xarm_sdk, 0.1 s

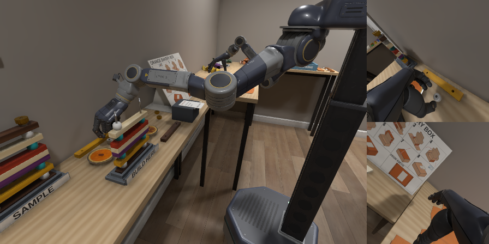R 581 -266 145, 6 0 -100, 93 35 6, 96, tips 15 -12 123, 21 106 124, 4 106 125, -13 107 122, -28 104 102. L 587 613 58, 17 -3 -98, -16 -99 0, 34, tips 15 -22 124, 24 -71 125, 6 -71 126, -10 -40 66, -21 -39 59. Base. Camera 0 954 412, 52 -73 -44, -81 -59 2
right.set_servo_cartesian([580.8, -266.1, 145.2, 176.5, 1.1, 110.4])
right.set_gripper_position(850)
right.move_thumb(15.0, -12.1, 123.1)
right.move_index(21.1, 105.7, 124.2)
right.move_middle(4.0, 106.4, 125.3)
right.move_ring(-12.5, 106.7, 121.6)
right.move_little(-28.1, 104.4, 102.2)
left.set_servo_cartesian([587.1, 613.0, 58.1, 180.0, -10.1, -9.3])
left.set_gripper_position(299)
left.move_thumb(14.7, -22.4, 124.2)
left.move_index(23.6, -71.0, 125.4)
left.move_middle(5.9, -71.3, 125.6)
left.move_ring(-9.7, -39.9, 66.0)
left.move_little(-21.2, -39.0, 59.5)
base.move(0.0, 0.0, 0.0)

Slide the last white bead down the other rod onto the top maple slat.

right.set_servo_cartesian([581.3, -266.1, 144.9, 176.5, 1.0, 110.4])
right.move_thumb(14.9, -12.0, 123.1)
right.move_index(21.1, 105.6, 124.3)
right.move_middle(3.9, 106.3, 125.3)
right.move_ring(-12.6, 106.7, 121.6)
left.set_servo_cartesian([586.7, 613.1, 57.4, 179.9, -10.4, -9.1])
left.set_gripper_position(300)
left.move_thumb(14.8, -22.3, 124.2)
left.move_index(23.6, -70.4, 125.2)
left.move_middle(5.9, -71.2, 125.7)
left.move_ring(-9.8, -39.8, 65.8)
left.move_little(-21.0, -39.0, 59.5)
base.move(0.0, 0.1, 0.0)
